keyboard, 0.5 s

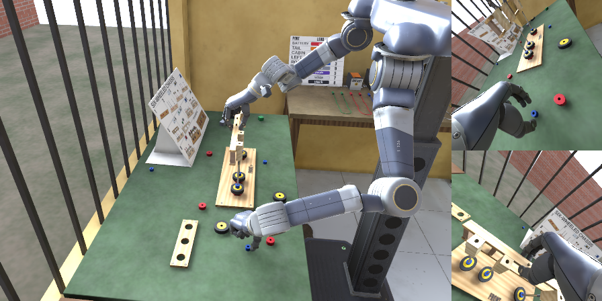R 43 557 1041, -3 100 0, -100 -3 6, 15, tips 16 31 124, 24 61 126, 6 60 125, -10 43 56, -22 41 51. L 78 738 681, -2 100 5, 41 5 -91, 34, tips 15 -22 124, 24 -71 125, 6 -71 125, -10 -40 66, -21 -39 60. Base. Camera 776, 1 53 85, 100 -1 0

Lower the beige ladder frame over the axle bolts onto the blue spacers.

R> s1 i1 e1 x14
